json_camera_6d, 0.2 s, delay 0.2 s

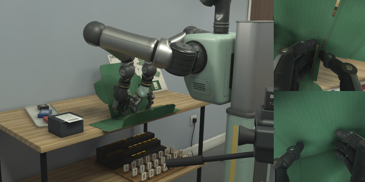R 20 103 1877, -19 91 37, -84 5 -53, 61, tips 0 -41 145, 23 39 147, 0 38 147, -23 38 147. L -95 106 1775, -21 86 46, -61 26 -75, 0, tips 0 6 144, 23 -13 147, 0 -9 146, -23 -8 147. Base. Camera 1302, 1 -97 -22
{"right": {"position": [0.020, 0.103, 1.877], "rotation": [0.503, 0.413, -0.760, -0.844, 0.045, -0.534], "gripper": 0.061, "thumb": [0.000, -0.041, 0.145], "index": [0.023, 0.039, 0.147], "middle": [0.000, 0.038, 0.147], "ring": [-0.023, 0.038, 0.147]}, "left": {"position": [-0.095, 0.106, 1.775], "rotation": [0.767, 0.436, -0.470, -0.607, 0.257, -0.752], "gripper": 0.000, "thumb": [0.000, 0.006, 0.144], "index": [0.023, -0.013, 0.147], "middle": [0.000, -0.009, 0.146], "ring": [-0.023, -0.008, 0.147]}, "base": [0.000, 0.000, 0.000]}

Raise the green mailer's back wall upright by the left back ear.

{"right": {"position": [0.022, 0.120, 1.883], "rotation": [0.499, 0.420, -0.758, -0.846, 0.047, -0.531], "gripper": 0.046, "thumb": [0.000, -0.036, 0.146], "index": [0.023, 0.031, 0.148], "middle": [0.000, 0.038, 0.146], "ring": [-0.023, 0.038, 0.147]}, "left": {"position": [-0.091, 0.112, 1.774], "rotation": [0.805, 0.414, -0.425, -0.554, 0.266, -0.789], "gripper": 0.000, "thumb": [0.000, -0.010, 0.135], "index": [0.023, -0.013, 0.147], "middle": [0.000, 0.003, 0.141], "ring": [-0.023, 0.005, 0.141]}, "base": [0.000, 0.000, 0.000]}
